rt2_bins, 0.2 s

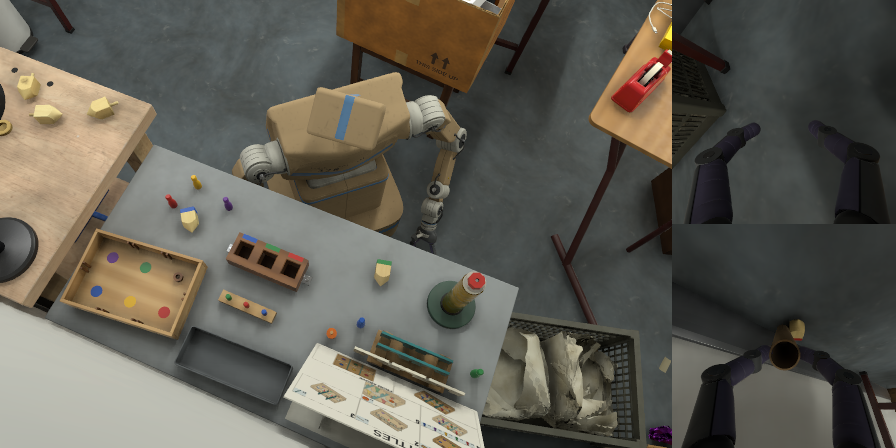R 507 -559 150, 58 -2 -81, 4 100 0, 28, tips 0 -22 145, 0 23 146. L 407 248 132, 56 -27 -78, -80 -42 -43, 56, tips 0 37 146, 0 -36 146. Base. Camera 865 -321 2100, -34 14 -93, 33 94 2

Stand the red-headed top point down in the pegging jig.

0 129 139 128 127 129 137 229 128 128 128 128 128 128 128 128 128 128 128 128 141 128 128 128 128 128 128 128 128 128
